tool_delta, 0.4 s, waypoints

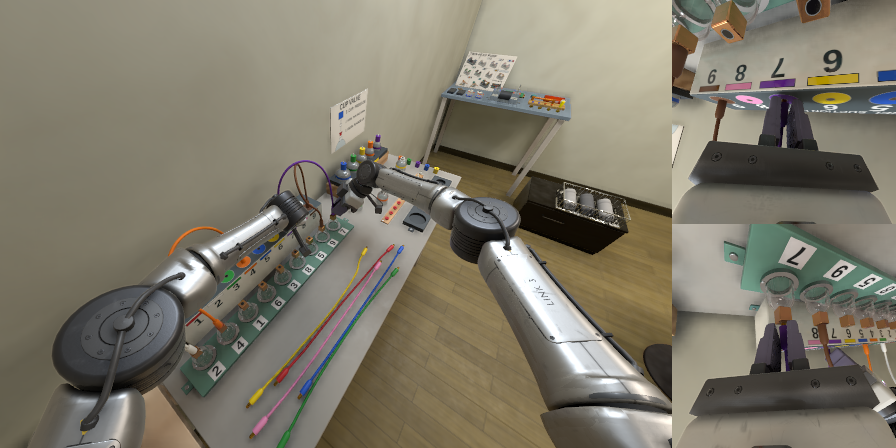R 6 518 561, -59 81 1, -1 0 -100, 12. L -153 491 467, -25 80 54, -91 0 -42, 12. Base. Camera 614, 0 73 69, 100 0 0

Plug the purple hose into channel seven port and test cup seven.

R512505513500504500488 L512502510500504500488 B500500500
